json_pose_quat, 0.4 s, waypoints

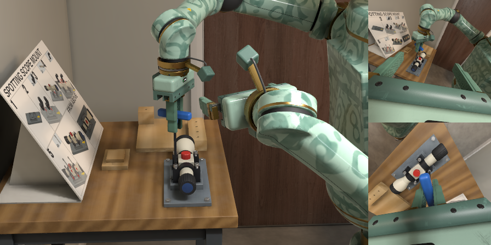R 502 -5 162, 0 0 -100, 43 90 0, 15. L 396 285 327, 19 -96 -18, -97 -21 10, 110. Base. Camera 510 1241 666, -2 -93 -37, -100 3 -1
{"right": {"position": [0.502, -0.005, 0.162], "rotation": [0.002, 0.223, 0.975, 0.002], "gripper": 0.015}, "left": {"position": [0.396, 0.285, 0.327], "rotation": [0.431, 0.619, -0.455, 0.474], "gripper": 0.110}, "base": [0.000, 0.000, 0.000]}

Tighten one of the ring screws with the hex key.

{"right": {"position": [0.503, -0.005, 0.163], "rotation": [0.001, 0.035, 0.999, 0.002], "gripper": 0.000}, "left": {"rotation": [0.430, 0.619, -0.455, 0.474]}}
